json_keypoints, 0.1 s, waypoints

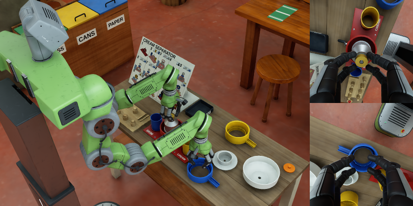R 453 -317 860, 0 0 -100, -39 92 0, 30, tips 19 -23 146, 18 23 147, -18 23 147, -18 -23 146. L 527 -56 918, -1 1 -100, -98 -22 0, 23, tips 18 19 147, 18 -19 147, -18 -19 147, -18 19 146. Base. Camera -311 -1011 2174, 45 58 -68, 74 -66 -7
{"right": {"points": [453.4, -316.9, 980.3, 463.3, -339.7, 860.2, 443.6, -293.6, 860.3], "thumb": [18.8, -23.2, 146.5], "index": [18.4, 23.0, 146.9], "middle": [-18.4, 22.6, 146.7], "ring": [-18.4, -22.7, 146.1]}, "left": {"points": [527.8, -56.9, 1037.7, 506.1, -60.8, 917.8, 547.8, -51.4, 917.6], "thumb": [18.3, 19.4, 146.5], "index": [18.4, -19.3, 146.7], "middle": [-18.4, -19.4, 146.5], "ring": [-18.4, 19.2, 146.3]}, "base": [0.0, 0.0, 0.000]}

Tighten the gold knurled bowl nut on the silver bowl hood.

{"right": {"points": [454.5, -316.7, 980.5, 464.2, -339.2, 860.3, 443.7, -293.1, 860.7], "index": [18.4, 22.9, 147.0], "middle": [-18.4, 21.9, 145.9], "ring": [-18.4, -22.8, 146.1]}, "left": {"points": [527.3, -56.5, 1037.2, 507.0, -61.3, 917.3, 546.0, -50.3, 917.1], "thumb": [18.3, 16.9, 146.5], "index": [18.4, -16.8, 146.7], "middle": [-18.4, -16.8, 146.6], "ring": [-18.4, 17.2, 146.4]}, "base": [0.3, -0.1, 0.000]}
